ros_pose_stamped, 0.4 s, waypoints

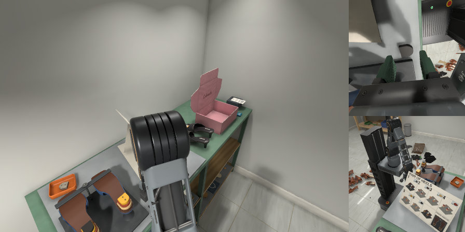R 323 -146 66, 0 1 -100, -100 0 0, 53. Base. Camera -2 98 741, 54 -65 -53, -77 -64 0
pose: {position: {x: 0.3230, y: -0.1461, z: 0.0660}, orientation: {x: -0.706, y: 0.709, z: 0.004, w: 0.002}}
gripper: {position: 0.0527}
base: {forward: 0.0000, left: 0.0000, turn_left: 0.000}

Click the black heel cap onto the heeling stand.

pose: {position: {x: 0.3238, y: -0.1455, z: 0.0262}, orientation: {x: -0.708, y: 0.706, z: 0.003, w: -0.002}}
